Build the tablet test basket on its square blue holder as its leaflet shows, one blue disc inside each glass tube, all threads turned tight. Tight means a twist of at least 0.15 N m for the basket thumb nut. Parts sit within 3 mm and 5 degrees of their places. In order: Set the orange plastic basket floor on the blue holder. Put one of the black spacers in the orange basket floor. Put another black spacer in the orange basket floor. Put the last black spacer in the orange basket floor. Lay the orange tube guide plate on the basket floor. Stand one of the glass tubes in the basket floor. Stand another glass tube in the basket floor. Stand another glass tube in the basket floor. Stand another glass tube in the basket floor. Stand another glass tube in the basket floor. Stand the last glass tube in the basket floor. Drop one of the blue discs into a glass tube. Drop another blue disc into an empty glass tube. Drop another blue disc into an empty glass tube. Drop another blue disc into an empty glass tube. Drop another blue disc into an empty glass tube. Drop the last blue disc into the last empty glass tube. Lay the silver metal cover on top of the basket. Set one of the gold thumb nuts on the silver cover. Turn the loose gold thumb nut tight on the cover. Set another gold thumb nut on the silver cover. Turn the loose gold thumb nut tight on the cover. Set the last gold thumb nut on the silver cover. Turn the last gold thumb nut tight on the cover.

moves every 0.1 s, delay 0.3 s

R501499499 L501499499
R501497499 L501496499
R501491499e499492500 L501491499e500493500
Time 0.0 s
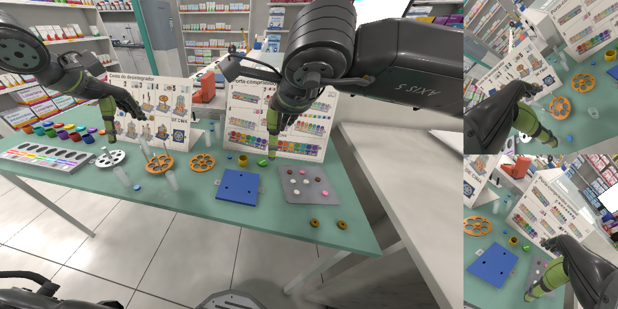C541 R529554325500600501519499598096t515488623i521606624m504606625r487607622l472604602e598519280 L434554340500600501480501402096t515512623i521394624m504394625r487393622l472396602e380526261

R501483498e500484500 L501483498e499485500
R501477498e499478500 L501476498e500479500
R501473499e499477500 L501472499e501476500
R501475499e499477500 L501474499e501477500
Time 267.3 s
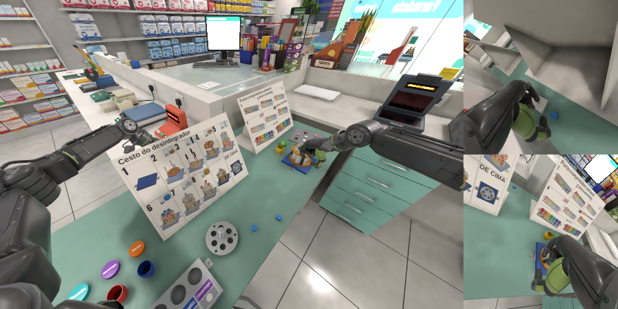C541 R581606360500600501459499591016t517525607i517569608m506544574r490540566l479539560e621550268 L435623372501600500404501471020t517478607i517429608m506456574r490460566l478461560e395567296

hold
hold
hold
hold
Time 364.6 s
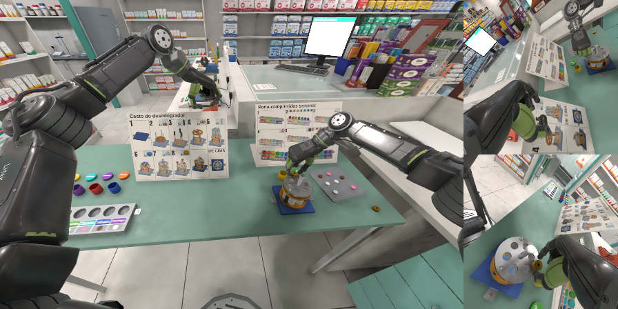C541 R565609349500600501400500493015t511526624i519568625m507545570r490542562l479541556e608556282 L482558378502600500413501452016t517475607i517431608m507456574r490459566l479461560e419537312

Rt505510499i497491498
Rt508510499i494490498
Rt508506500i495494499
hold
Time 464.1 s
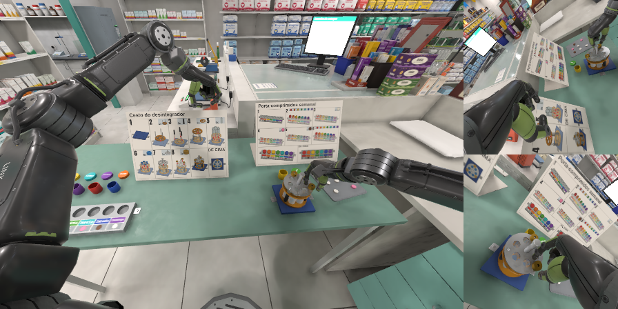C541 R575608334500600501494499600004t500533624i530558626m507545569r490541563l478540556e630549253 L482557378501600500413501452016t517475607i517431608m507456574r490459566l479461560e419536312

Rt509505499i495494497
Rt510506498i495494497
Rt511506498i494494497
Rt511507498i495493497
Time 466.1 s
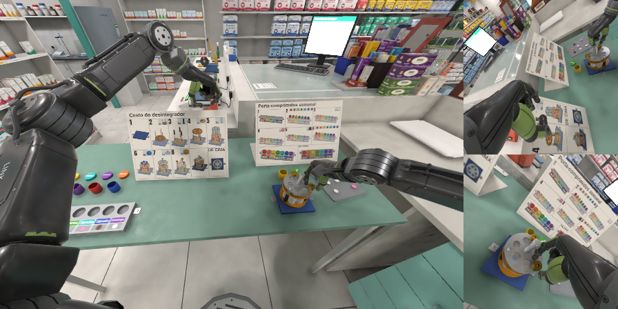C541 R575608334500600501493499600002t501534624i529557625m507545569r490541563l478540556e630549253 L482557378501600500413501452016t517475607i517431608m507456574r490459566l479461560e419536312

Rt509506498i495494497
Rt510506498i494494497
Rt511507498i494494497
Rt511508498i495493497
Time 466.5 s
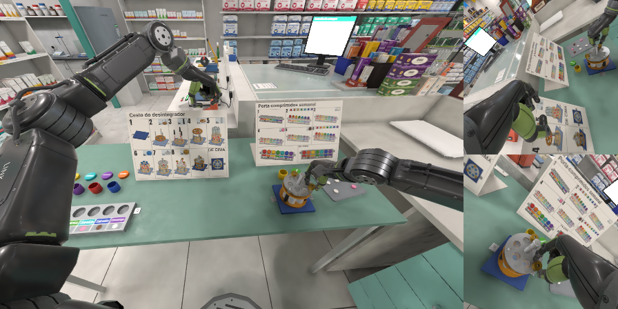C541 R575608334500600501493499600002t503534624i526557625m507545569r490541563l478540556e630549253 L482557378502600500413501452016t517475607i517431608m507456574r490459566l479461560e420536312

Rt510509497i496492497
Ri497491497
Rt503499500i497501500
Rt501497500i498503500
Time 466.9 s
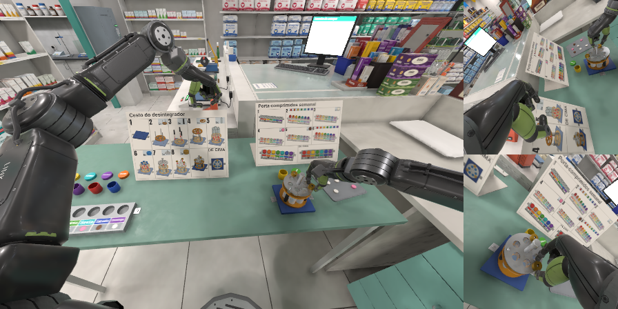C541 R576608334500600501493499600008t510530625i520561626m507545569r490541563l478540556e630549253 L482557378501600500413501452016t517475607i517431608m507456574r490459566l479461560e420536312

Rt501496500i499505500
Rt498497500i502503500
Rt492499500i508501500
Rt487504500i512496500
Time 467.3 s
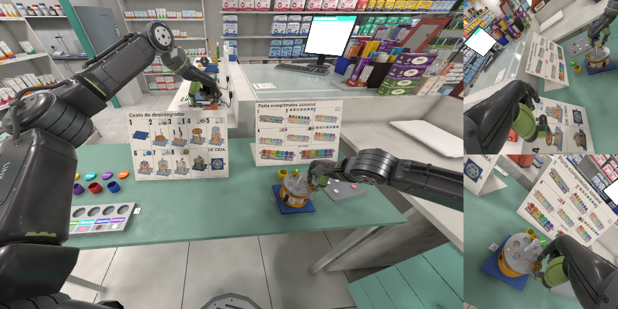C541 R575608334500600501493499600011t514528624i516563626m507545569r490541563l478540556e630549253 L482557378501600500413501452016t517475607i517431608m507456574r490459566l479461560e419536312

Rt487507500i513493500
Rt493508499i507493499
Rt501509499i500492498
Rt507510499i495490498
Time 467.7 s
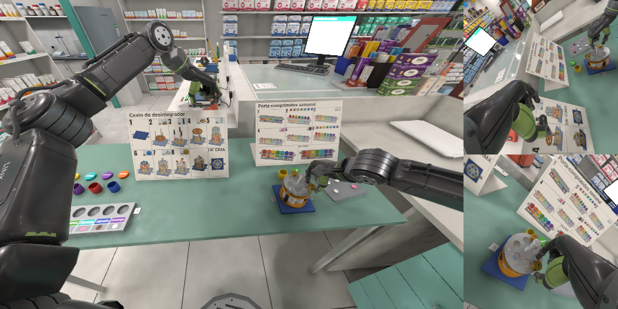C541 R575608334500600501493499600014t507526625i523565626m507545569r490541563l478540556e630549253 L482556378501600500413501452016t517475607i517431608m507456574r490459566l479461560e419536312

Rt508509499i494490498
Rt508506500i495493499
Rt509505500i496494498
Rt509505499i495494497
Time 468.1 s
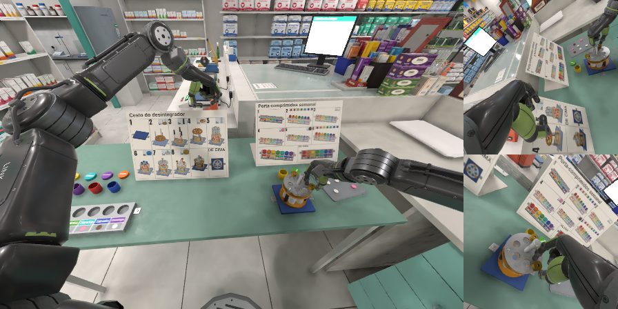C541 R575608334500600501494499600001t501535624i528556625m507545569r490541563l478540556e630549253 L482557378501600500413501452016t517475607i517431608m507456574r490459566l479461560e419536312

R500500499t511506498i495494496
Rt511506498i494494497
Rt511507498i494493497
Rt510509497i495492497
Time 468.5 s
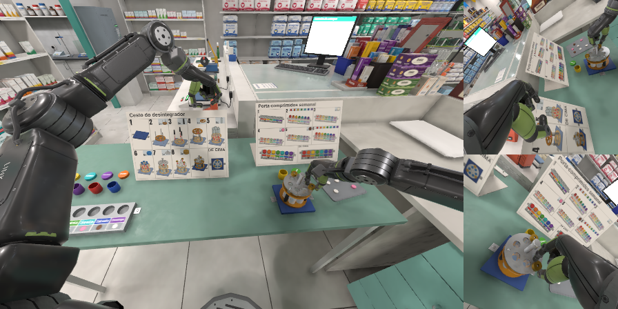C541 R575608334500600501493499600003t503533624i526557626m507545569r490541563l478540556e630549253 L482557378502600500413501452016t517475607i517431608m507456574r490459566l479461560e420536312

Rt509510497i496492497
hold
Rt502498500i498502500
Rt501495500i500505500
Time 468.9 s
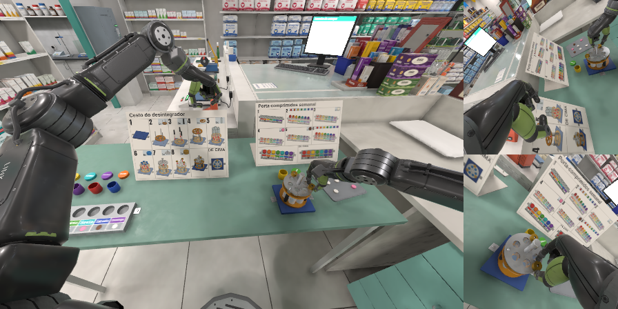C541 R575608334500600501493499600008t511530624i518561626m507545569r490541563l478540556e630549253 L482557378501600500413501452016t517475607i517431608m507456574r490459566l479461560e420536312

Rt499495500i501504500
Rt495498500i506502500
Rt489502500i511498500
Rt486506500i513494500
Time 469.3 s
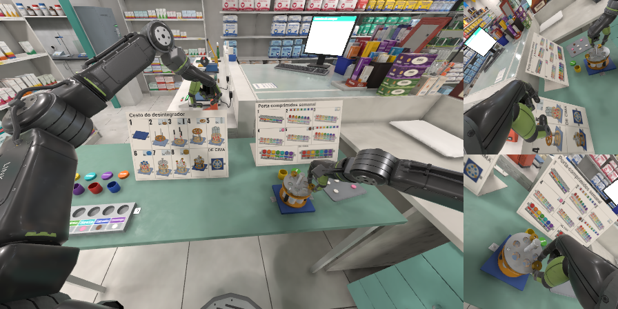C541 R575608334500600501493499600012t514527624i515564626m507545569r490541563l478540556e630549253 L482556378501600500413501452016t517475607i517431608m507456574r490459566l479461560e419536312

Rt490508500i509493500
Rt497509499i502492499
Rt505510499i497491498
Rt508510499i494490497
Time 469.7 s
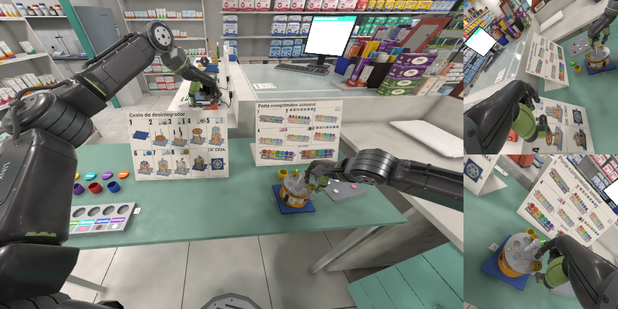C541 R575608334500600501493499600012t504527624i526564626m507545569r490541563l478540556e630549253 L482556378501600500413501452016t517475607i517431608m507456574r490459566l479461560e420536312

Rt509506500i495493498
hold
Rt509505499i495494498
Rt510506498i495494497
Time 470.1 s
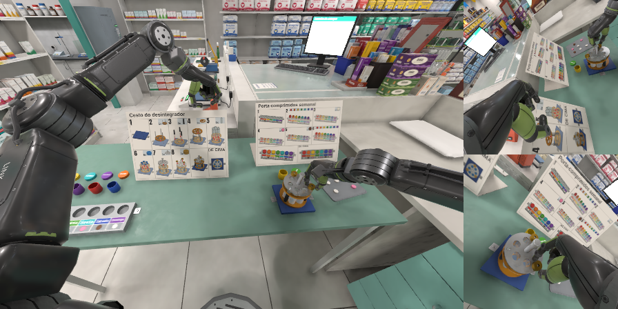C541 R575608334500600501494499600000t502535624i528556625m507545569r490541563l478540556e630549253 L482557378501600500413501452016t517475607i517431608m507456574r490459566l479461560e419536312

Rt510506498i494494497
Rt511507498i495493497
Rt510508498i495493497
Rt509509497i496492497
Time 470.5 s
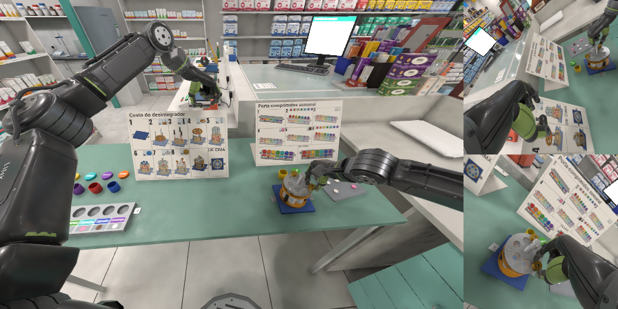C541 R575608334500600501493499600004t505532624i525558626m507545569r490541563l478540556e630549253 L482557378501600500413501452016t517475607i517431608m507456574r490459566l479461560e420536312

Rt508510497
Rt503499500i498501500
Rt502496500i499504500
Rt501495500i500505500
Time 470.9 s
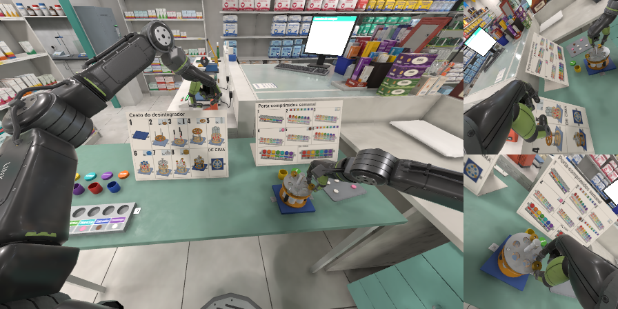C541 R576608334500600501493499600009t512530625i518562626m507545569r490541563l478540556e630549253 L482557378501600500413501452016t517475607i517431608m507456574r490459566l479461560e419536312

Rt497497500i503503500
Rt491501500i509500500
Rt486505500i512495500
Rt487507500i511493500
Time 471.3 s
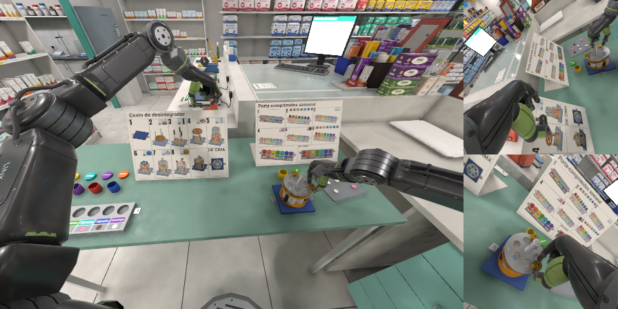C541 R575608333500600501493499600014t515526624i516565626m507545569r490541563l478540556e630549253 L482556378501600500413501452016t517475607i517431608m507456574r490459566l479461560e419536312

Rt494508499i505492499
Rt502509499i499491498
Rt508510499i495490498
Rt510507500i495493498
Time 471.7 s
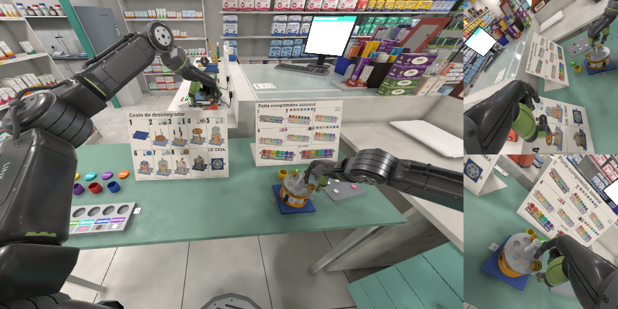C541 R575608334500600501493499600010t502529625i528562626m507545569r490541563l478540556e630549253 L482557378501600500413501452016t517475607i517431608m507456574r490459566l479461560e420536312

Rt509506500
Rt509506499i496494497
Rt509506498i495494497
Rt510506498i494494497
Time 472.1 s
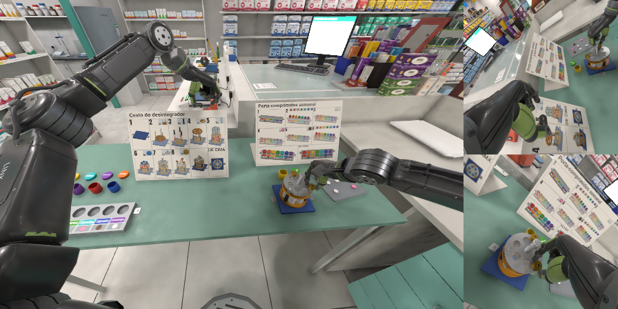C541 R575608334500600501493499600001t502534624i528556625m507545569r490541563l478540556e630549253 L482556378501600500413501452016t517475607i517431608m507456574r490459566l479461560e420536312

Rt510507498i494494497
Rt510508498i494493497
Rt509509497i495492497
Rt509510497
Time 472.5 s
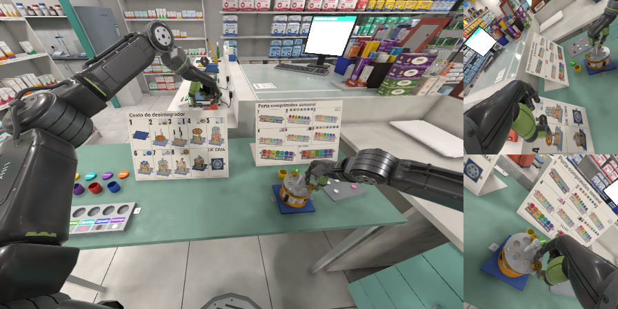C541 R575608334500600501493499600005t506532624i524559625m507545569r490541563l478540556e630549253 L482557378501600500413501452016t517475607i517431608m507456574r490459566l479461560e420536312

Rt504500500i498500500
Rt502497500i499503500
Rt501495500i499505500
Rt499497500i502503500
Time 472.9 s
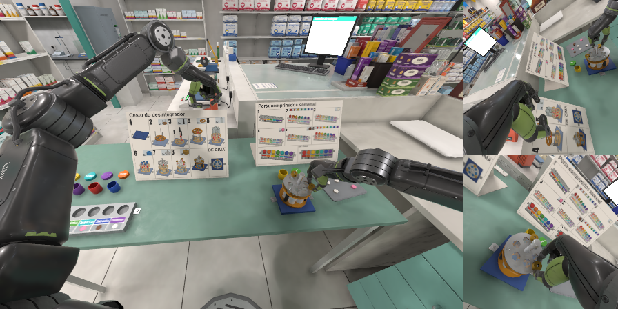C541 R576608334500600501493499600009t513529624i516562625m507545569r490541563l478540556e630549253 L482557378501600500413501452016t517475607i517431608m507456574r490459566l479461560e419536312

Rt493499500i506501500
Rt488503500i512497500
Rt486507500i512494500
Rt491508499i508493499
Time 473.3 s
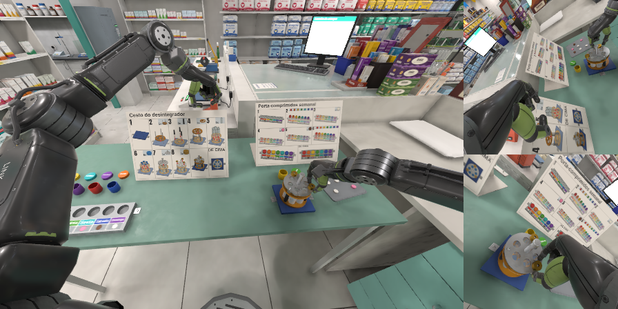C541 R575608334500600501493499600015t515525624i516566626m507545569r490541563l478540556e630549253 L482556378501600500413501452016t517475607i517431608m507456574r490459566l479461560e420536312

Rt499509499i501492499
Rt506510499i496490498
Rt509510499i494490498
Rt509506500i495493498
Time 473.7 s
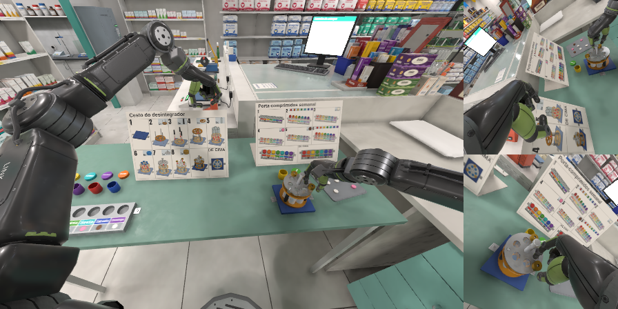C541 R575608334500600501493499600007t500531625i530561626m507545569r490541563l478540556e630549253 L482557378501600500413501452016t517475607i517431608m507456574r490459566l479461560e419536312

Ri496494498
Rt510505499i496494497
Rt510505498i495494497
Rt511506498i494494497
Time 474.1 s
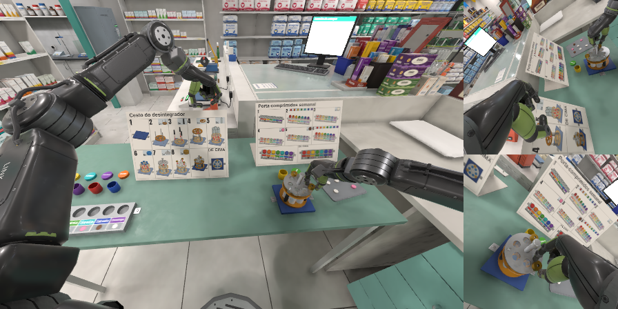C541 R575608334500600501493499600001t502535624i527557626m507545569r490541563l478540556e630549253 L482556378501600500413501452016t517475607i517431608m507456574r490459566l479461560e420536312

Rt511507498i494493497
Rt511508498i495492497
Ri496492497
Rt508510497
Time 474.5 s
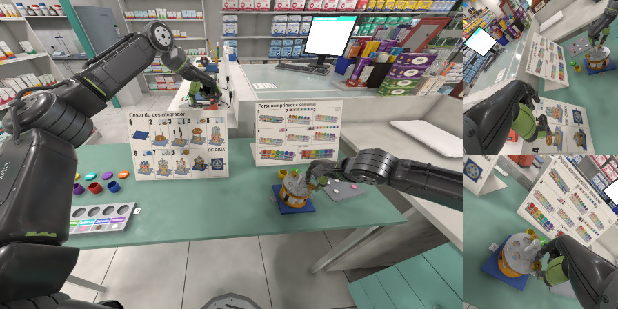C541 R575608334500600501493499600006t507531624i522560626m507545569r490541563l478540556e630549253 L482557378501600500413501452016t517475607i517431608m507456574r490459566l479461560e420536312

Rt503499500i498502500
Rt501496500i499504500
Rt500495500i500504500
Rt495497500i504502500
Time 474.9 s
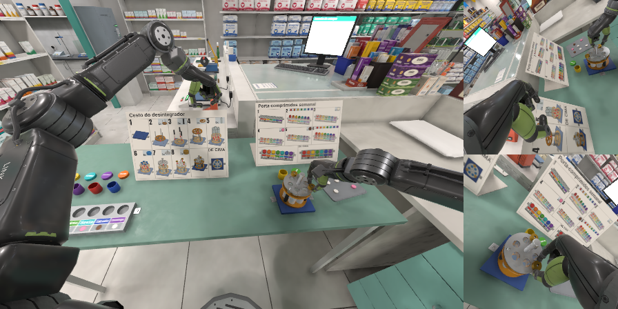C541 R576608334500600501493499600009t514529624i516562626m507545569r490541563l478540556e630549253 L482557378501600500413501452016t517475607i517431608m507456574r490459566l479461560e419536312

Rt490501500i510499500
Rt487506500i513495500
Rt489507499i511494499
Rt496508499i504493499
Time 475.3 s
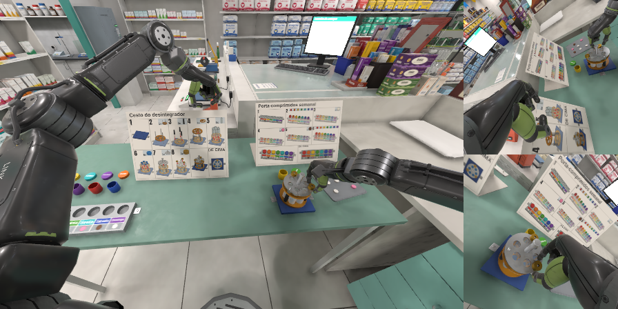C541 R575608334500600501493499600015t512525625i518566626m507545569r490541563l478540556e630549253 L482556378502600500413501452016t517475607i517431608m507456574r490459566l479461560e420536312

Rt503509499i497491498
Rt508510499i494489498
Rt509507500i495492498
Ri496494498
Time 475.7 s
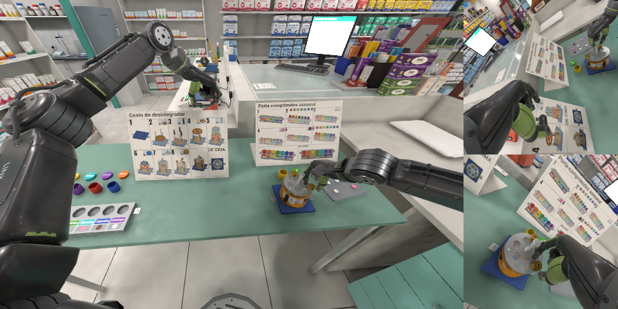C541 R575608334500600501493499600004t500533624i530558625m507545569r490541563l478540556e630549253 L482557378501600500413501452016t517475607i517431608m507456574r490459566l479461560e419536312

Rt509506499i496494497
Rt510506498i495494497
Rt510506498i494494497
Rt511507498i494494497
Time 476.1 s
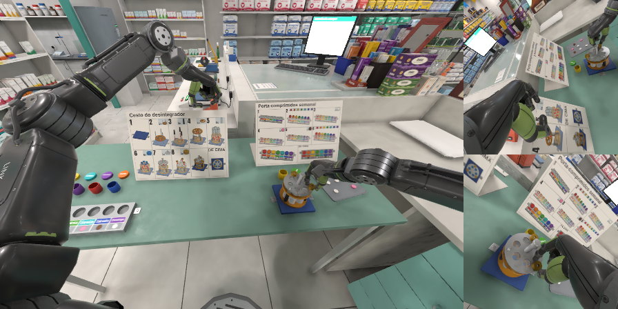C541 R575608334500600501493499600002t503534624i527556625m507545569r490541563l478540556e630549253 L482556378501600500413501452016t517475607i517431608m507456574r490459566l479461560e420536312

Rt510508498i494493497
Rt510509497i495492497
hold
Rt503500500i497501500
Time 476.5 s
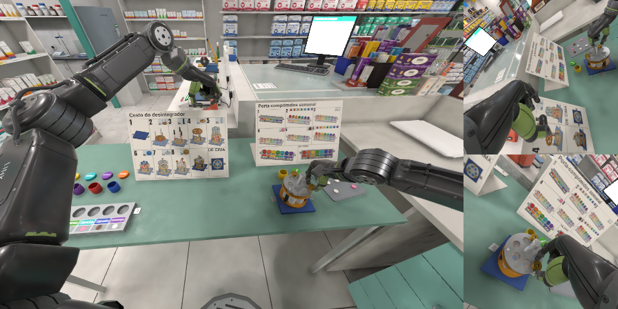C541 R576608334500600501493499600007t509530624i521560626m507545569r490541563l478540556e630549253 L482557378501600500413501452016t517475607i517431608m507456574r490459566l479461560e420536312

Rt502497500i499503500
Rt501495500i500505500
Rt498497500i503503500
Rt492500500i508501500
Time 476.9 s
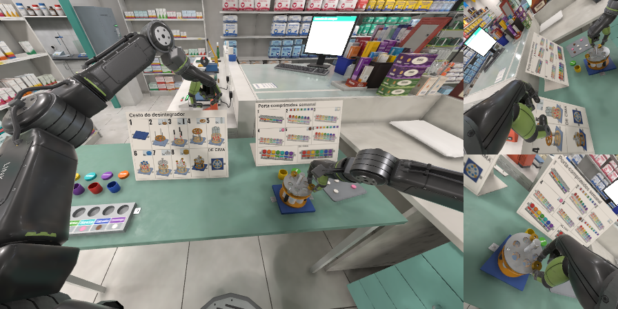C541 R575608334500600501493499600010t514528624i516563626m507545569r490541563l478540556e630549253 L482557378501600500413501452016t517475607i517431608m507456574r490459566l479461560e419536312

Rt487504500i512496500
Rt487507500i512493500
Rt493508500i507493500
Rt501509500i500492499
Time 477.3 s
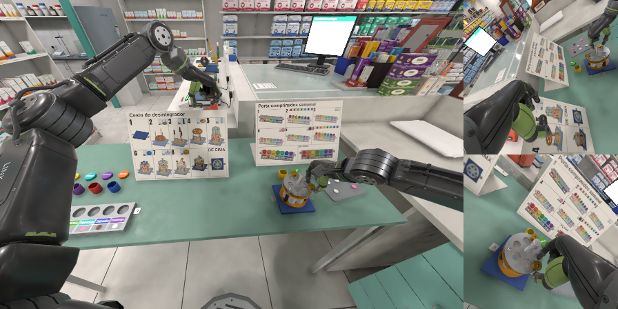C541 R575608334500600501493499600015t510526624i521566626m507545569r490541563l478540556e630549253 L482556378501600500413501452016t517475607i517431608m507456574r490459566l479461560e419536312

Rt507510499i495490498
Rt508509498i494490497
Rt508506499i495494498
Rt508505499
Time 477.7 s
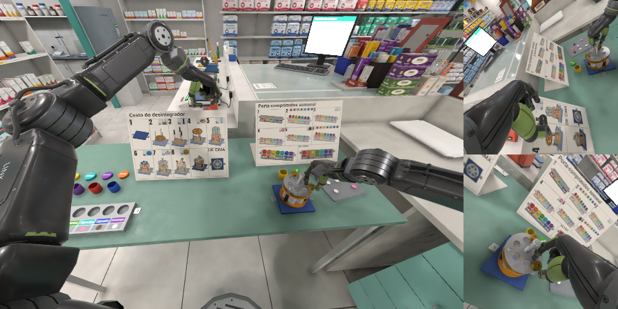C541 R575608334500600501494499600002t501534625i529557625m507545569r490541563l478540556e630549253 L482557378501600500413501452016t517475607i517431608m507456574r490459566l479461560e420536312

Rt509505499i495494497
Rt510506499i495494497
Rt511507498i494494497
Rt511508498i494493497
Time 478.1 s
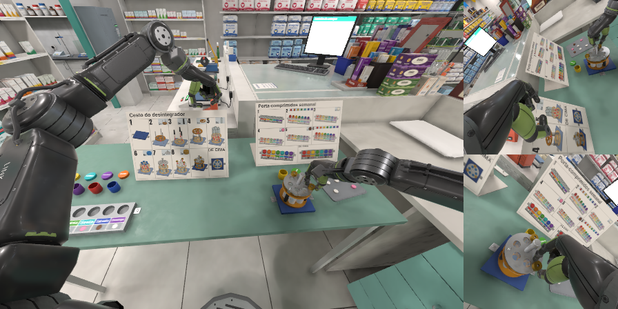C541 R575608334500600501493499600003t503533624i526557626m507545569r490541563l478540556e630549253 L482557378501600500413501452016t517475607i517431608m507456574r490459566l479461560e420536312

Rt510509497i495492497
Rt509509497i496491497
Rt507510497i498491497
Rt502498500i498502500
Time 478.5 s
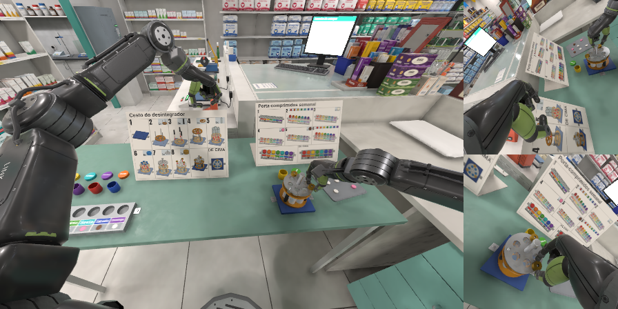C541 R575608334500600501493499600008t510530625i520561626m507545569r490541563l478540556e630549253 L482557378501600500413501452016t517475607i517431608m507456574r490459566l479461560e419536312

Rt501496500i500505500
Rt499496500i501505500
Rt494498500i506502500
Rt488502500i510498500
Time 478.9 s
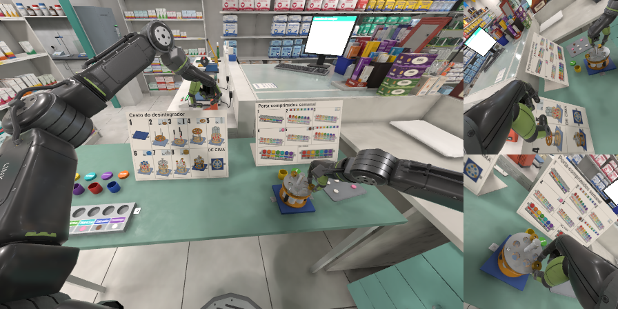C541 R575608333500600501493499600011t515528625i515563626m507545569r490541563l478540556e630549253 L482557378501600500413501452016t517475607i517431608m507456574r490459566l479461560e419536312

Rt486506500i513494500
Rt490508499i509493499
Rt498508499i503492499
Rt505509499i497491498
